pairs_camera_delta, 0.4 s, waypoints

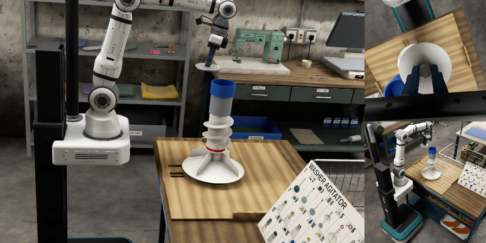R 105 -234 1811, -29 87 40, 17 -36 92, 20. Base. Camera 917, 9 -92 -37

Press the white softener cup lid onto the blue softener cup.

position x=+58 y=+34 z=-61 rotation rx=-0.1 ry=-0.1 rz=+0.1 grip=-14 | base forward=+0 left=+0 turn_left=+0.0
